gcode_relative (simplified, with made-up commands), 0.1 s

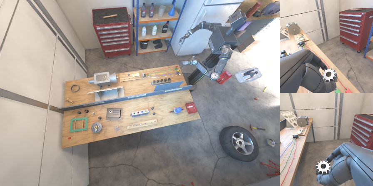R 451 -202 262, 17 64 -75, 97 -26 0, 15, tips 13 20 104, 12 57 105, 6 37 53, -9 36 47, -19 35 43. L 450 117 211, -2 -51 -86, -100 2 1, 15, tips 13 -19 104, 12 -56 105, 6 -38 53, -8 -36 47, -18 -35 43. Base. Camera 1163 1093 1447, -5 -37 -93, -100 2 4

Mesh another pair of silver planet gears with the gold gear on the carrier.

T1 G91 G1 X0.2 Y-0.3 Z-0.2 A0.0 B0.0 C0.0 S0.0
T2 G91 G1 X0.2 Y-0.3 Z-0.1 A0.0 B0.0 C0.0 S0.3
M100 (base) -3.8 15.8 -0.1
